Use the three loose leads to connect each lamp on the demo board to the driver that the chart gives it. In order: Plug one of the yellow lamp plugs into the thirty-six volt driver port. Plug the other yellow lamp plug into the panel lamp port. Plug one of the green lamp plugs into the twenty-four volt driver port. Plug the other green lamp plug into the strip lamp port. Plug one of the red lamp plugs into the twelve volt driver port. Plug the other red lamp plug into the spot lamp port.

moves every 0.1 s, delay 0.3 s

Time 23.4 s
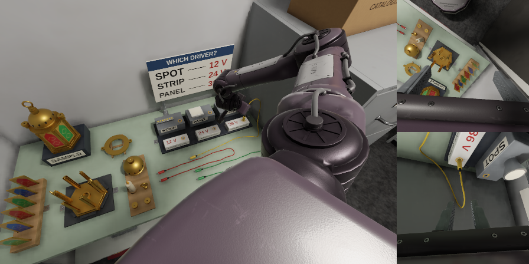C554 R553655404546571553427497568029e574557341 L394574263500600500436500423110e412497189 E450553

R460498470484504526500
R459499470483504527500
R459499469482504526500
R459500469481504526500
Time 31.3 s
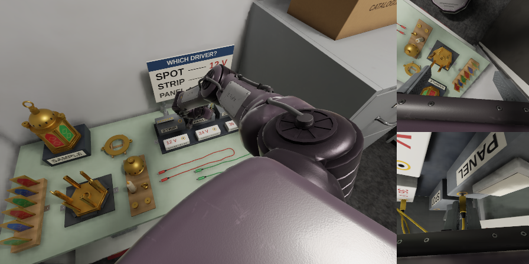C553 R519685423545563563419500559011e519582344 L394575263500600500436500423110e413497189 E450553

R500507497
hold
R500504497
R501501498
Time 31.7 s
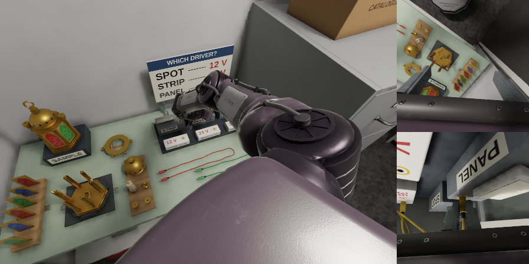C553 R519686424546563563419500559011e517584343 L394575263500600500436500423110e413497190 E450553

R501499498
R501498498
hold
R501497498
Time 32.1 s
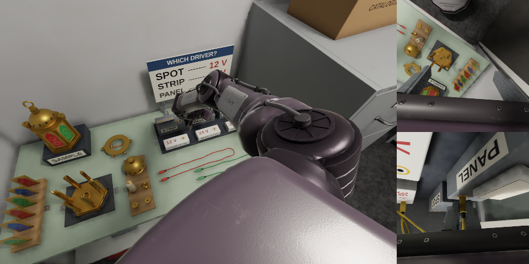C554 R519686423545564562419500559011e518582343 L394575263500600500436500423110e413497189 E450553

hold
hold
R500497498500500500517
hold
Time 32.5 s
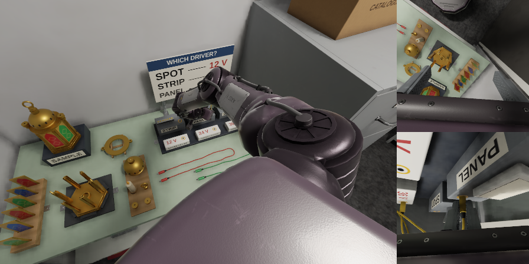C554 R519686423545564562419500559011e519582343 L394575263500600500436500423110e413497188 E450553

hold
hold
hold
R501499498
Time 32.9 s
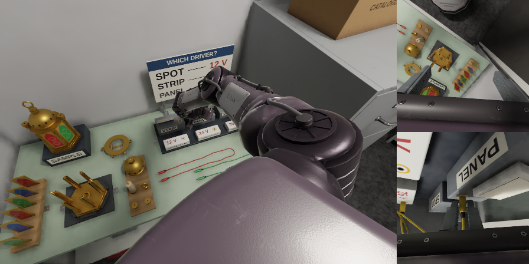C554 R519685423545565562419500559028e519581343 L394575263500600500436500423110e413497188 E450553

hold
hold
hold
hold
hold
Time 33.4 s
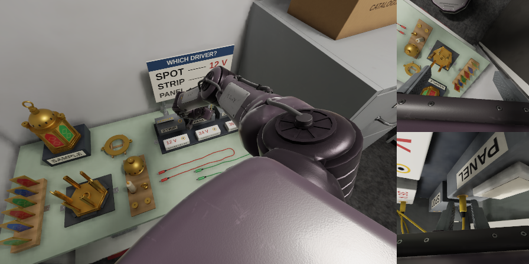C554 R519686423545565562419500559028e519582343 L394575263500600500436500423110e413497188 E450553

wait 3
R497493493
R493486487
R489476478
R488472468500501503500
R489479459496502511500
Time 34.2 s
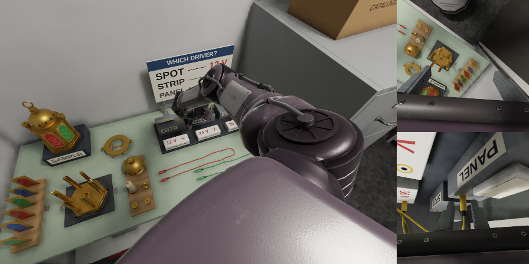C554 R517682419545565562419500558028e520578345 L394575263500600500436500423110e413497188 E450553

R493490453493502518500
R496496454490503524500
R496499457488505527500
R495500459486506528500
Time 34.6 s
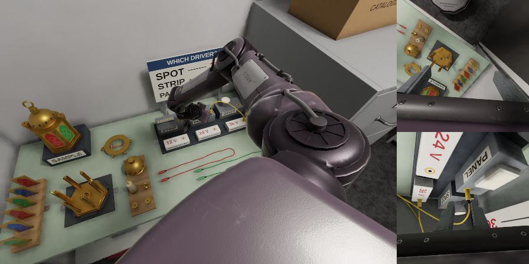C554 R513675404535574558420491560028e535564351 L394575263500600500436500423110e413497188 E450553

R494500460484506528500
R493499460483506527500
R493499460482507526500
R494501460481507525500
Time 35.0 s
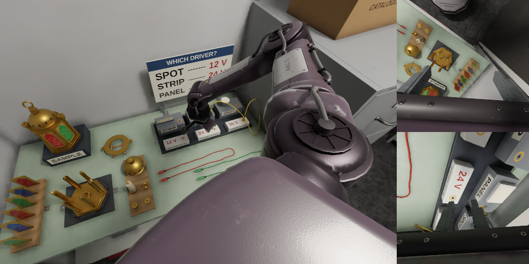C554 R510675386504592539433474570028e560558347 L394574263500600500436500423110e412497189 E450553

R494502461480507524500
R495505461478506523500
R495508461477506522500
R495514462476506520500
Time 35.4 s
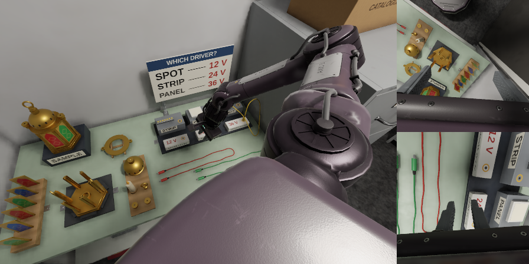C554 R506676367468594510454476585028e577556339 L394575263500600500436500423110e412497189 E450553

R495520463477505518500e487514506
R496529467483503513500e480523510
R499536472489502508500
R499530483494501505500
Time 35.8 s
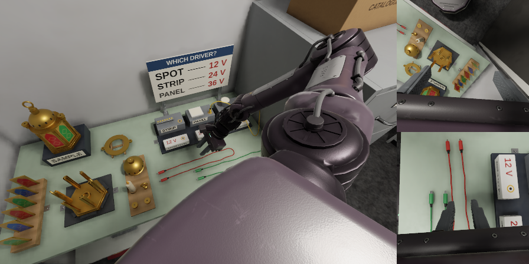C554 R504681353445582486465493593028e576559339 L394574263500600500436500423110e412497189 E450553

R501520491
R500509497
hold
R501500499
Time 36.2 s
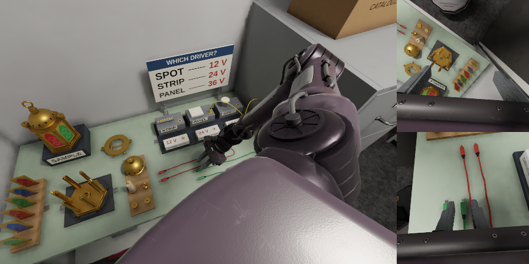C554 R503694345438575478467501594028e568568342 L394574263500600500436500423110e413497189 E450553

hold
R500500499500500500492
R500501498
R501504497
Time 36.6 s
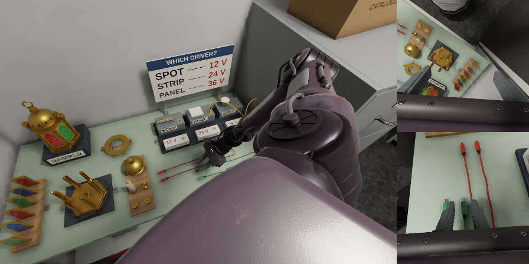C554 R503695345438576478467500594028e568569342 L394574263500600500436500423110e412497189 E450553

R501509496501501500500
R501512496
R502513498
R501513498
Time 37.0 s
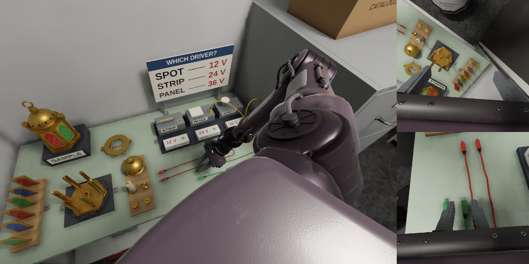C554 R504698344438576479467500595020e566571342 L394574263500600500436500423110e412497189 E450553

R500510499
R500507498
R500504499
hold
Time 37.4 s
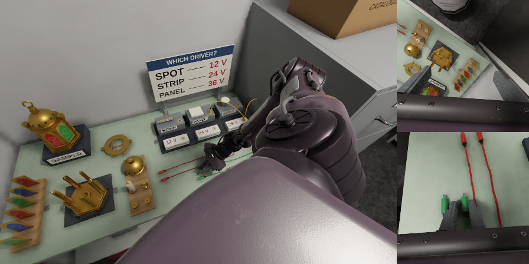C554 R504703344438576479467500595020e563576342 L394574263500600500436500423110e412497189 E450553

R500501499
hold
hold
R500501499500500500480
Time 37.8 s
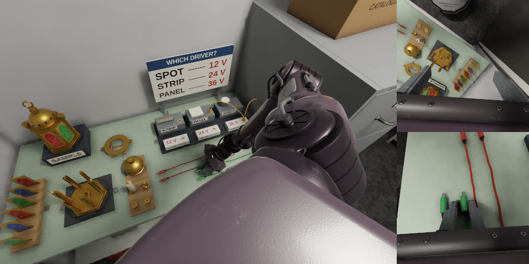C553 R504704344438575479468500595020e563577342 L394574263500600500436500423110e412497189 E450553

hold
hold
hold
R499501499501500499500
hold
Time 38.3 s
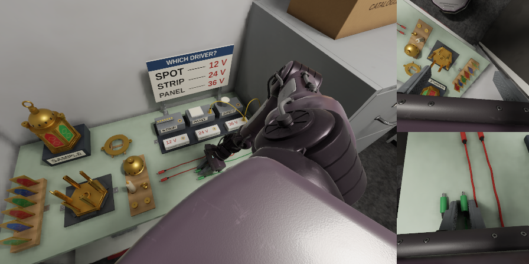C553 R504704344437575478468500595011e563577342 L394574263500600500436500423110e412497189 E450553

hold
hold
R500493499
R500484501501500499500
R502472506507498497500
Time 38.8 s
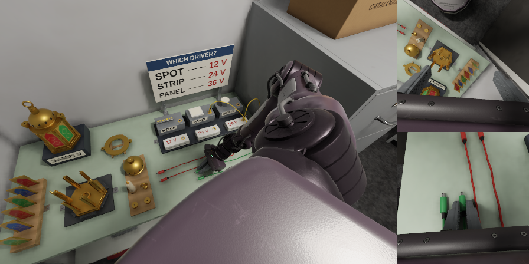C553 R504704344438575479467500595011e563577342 L394574263500600500436500423110e412497189 E450553

R505464512515496494500
R507467516522494490500
R508474519526493487500
R509481523527491485500
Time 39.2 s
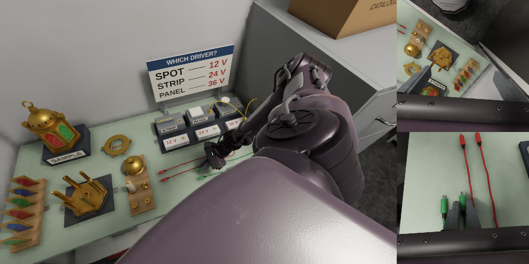C554 R505693347442581487465490593011e571566341 L394574263500600500436500423110e413497189 E450553

R510486525527491483500
R509490528526491481500
R509493529524490480500
R510495528523490478500
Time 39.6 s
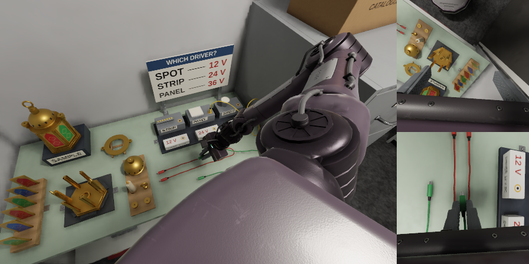C553 R509684358461591516448465578011e578558339 L394574263500600500436500423110e412497189 E450553

R511497528522491477500e477508513
R511499528520492475500e468509517
R510499530519492474500e461512517
R511500529518493472500
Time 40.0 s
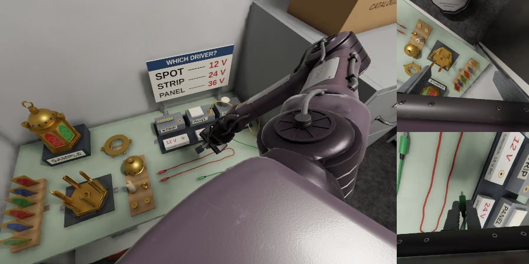C554 R513682370487589543426462555011e573560341 L394574263500600500436500423110e412497189 E450553

R511500530516494472500
R511501532513495475500
R512503533510497480500
R512506529506499488500
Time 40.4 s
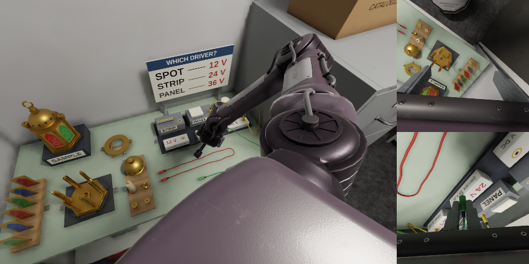C554 R518682384514574566409484538011e556566347 L394574263500600500436500423110e413497189 E450553

R510507524502500495500
R507506515
R503503507
R501501502
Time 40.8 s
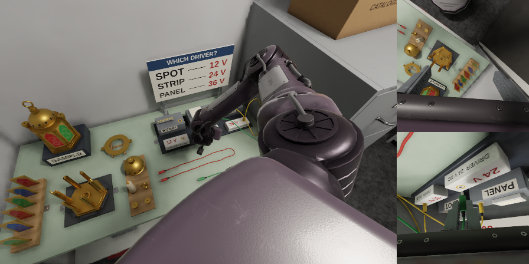C554 R523685397527563573406500534011e546572348 L394574263500600500436500423110e413497189 E450553

hold
hold
hold
hold
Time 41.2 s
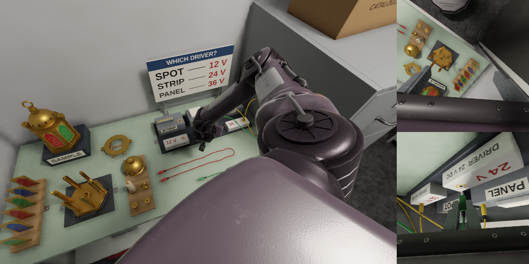C554 R524686400526563573406500534011e545572348 L394574263500600500436500423110e413497189 E450553

hold
R501499499
hold
hold
hold
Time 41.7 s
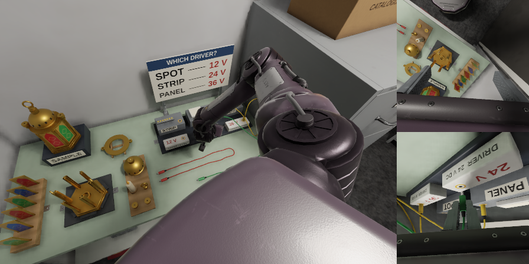C554 R524686400526563573406500534011e545572348 L394574263500600500436500423110e413497189 E450553

R500500497
R500501495
R500504496
R500507498
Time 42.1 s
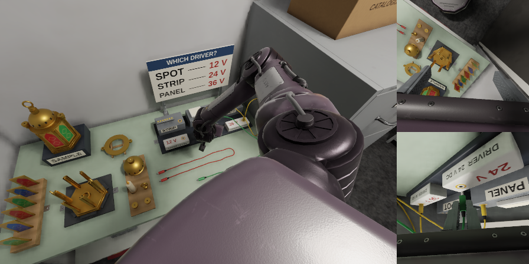C554 R524687399526563573406500534011e545572348 L394574263500600500436500423110e413497189 E450553

R501508498
R500507498
R501508498
R501509498
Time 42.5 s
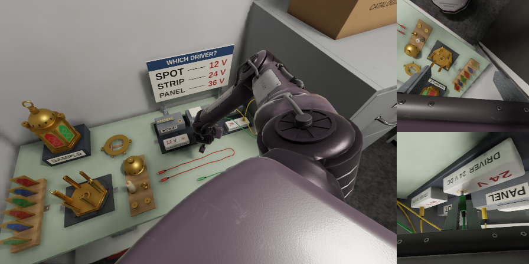C553 R524689399527563573406500534011e544575348 L394574263500600500436500423110e413497189 E450553

R501510498
R501510498
hold
hold
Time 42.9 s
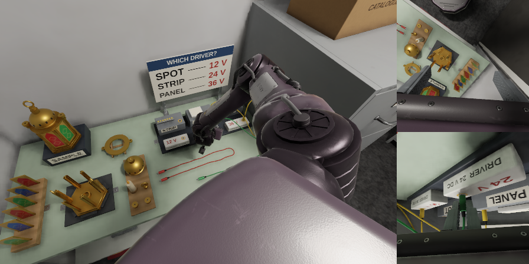C553 R524691400527562574406500534011e542577348 L394575263500600500436500423110e413497190 E450553

R501505498
R501502498
R500500498
R500498498
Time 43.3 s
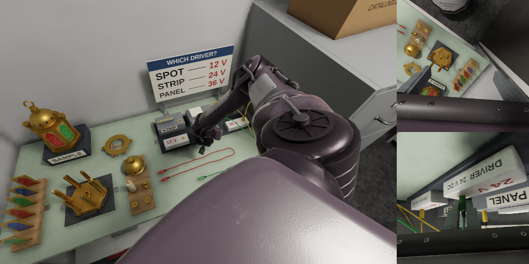C553 R524691400527562574406500534011e542577348 L394575263500600500436500423110e413497190 E450553

hold
hold
R500498498
hold
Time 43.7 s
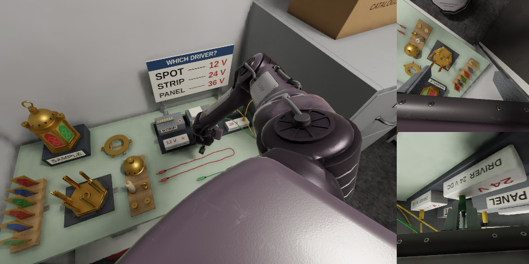C554 R524691399526563573406500534011e543575347 L394574263500600500436500423110e413497189 E450553

R500498498500500500517
hold
hold
hold
hold
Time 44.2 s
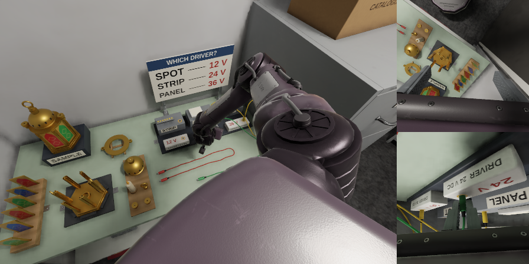C554 R524691399527563573406500534011e543575347 L394574263500600500436500423110e413497188 E450553

hold
hold
hold
R498494494
R496486488
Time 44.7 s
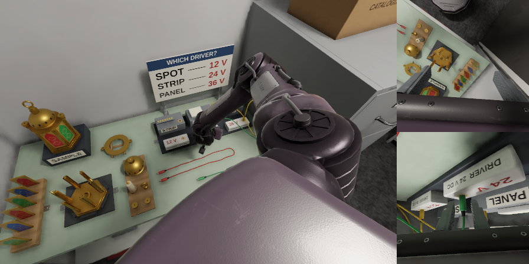C554 R524690399526563573406500534028e543575348 L394574263500600500436500423110e413497189 E450553

R494471482
R494458480
R496446486
R498440492499500501500
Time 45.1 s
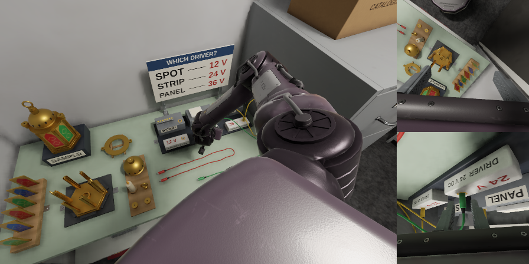C554 R523686396526563573406500534028e547572348 L394574263500600500436500423110e413497188 E450553

R497442487495501505500
R496451476490502510500
R493467466485502516500
R491483459480503519500
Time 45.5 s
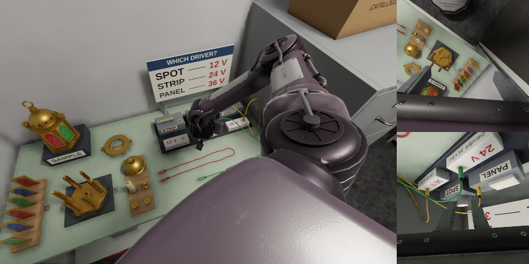C554 R520660389524567570406498534028e561561347 L394574263500600500436500423110e413497189 E450553

R490494456477504521500
R488500455475505521500
R488504456474505520500
R488508456473505519500
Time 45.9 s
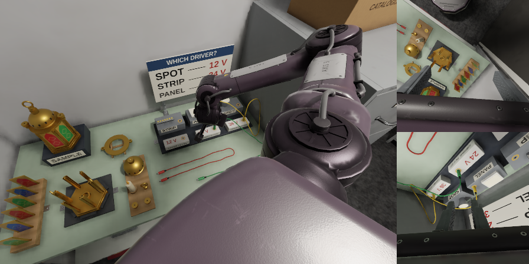C554 R516651373505588548410483541028e580554337 L394574263500600500436500423110e412497189 E450553

R488513457472505518500
R489517459471505517500e506501493
R491523463471506516500e498503501
R492529466470506514500e487504511
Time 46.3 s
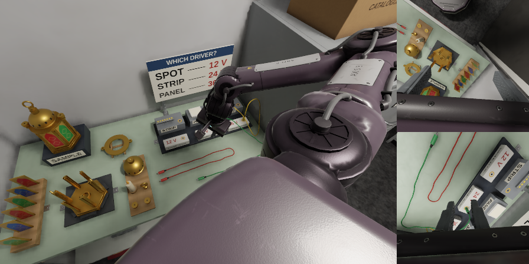C554 R512654356484597516419478554028e589552330 L394574263500600500436500423110e412497189 E450553

R493535472471504513500
R495540478473503511500
R497545483480503508500
R498547488487502505500
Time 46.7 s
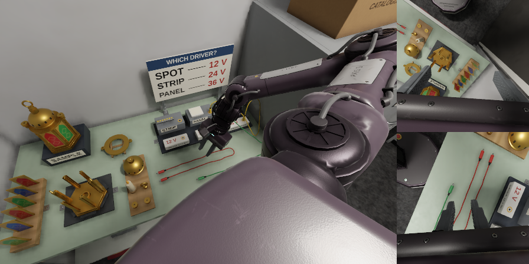C553 R507667340460587472429490569028e584554334 L394574263500600500436500423110e412497189 E450553

R500536492
R501522495
R501510497500500500500
hold
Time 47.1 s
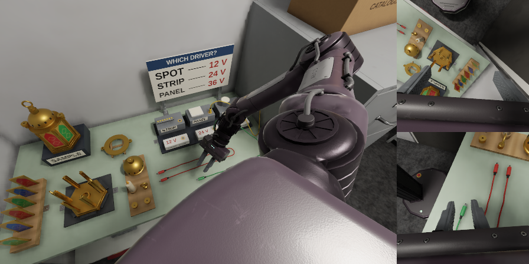C554 R506685335453576455431500572028e570563342 L394574263500600500436500423110e413497188 E450553

hold
hold
hold
hold
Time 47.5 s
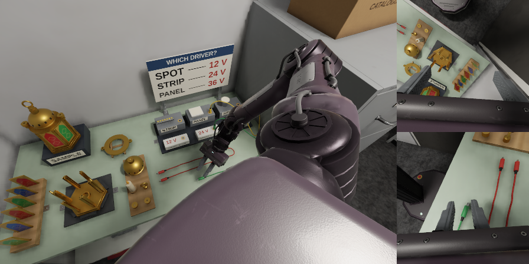C554 R506688335453575454431500572028e568565343 L394574263500600500436500423110e413497189 E450553

hold
R500499499
hold
hold
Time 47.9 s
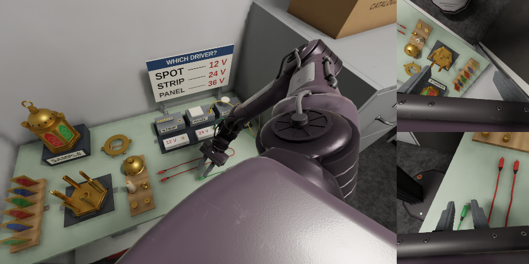C554 R506688335453576455431500572028e568565343 L394574263500600500436500423110e413497189 E450553

hold
R500503498
R501508498
R501515497
R501521497e482515504
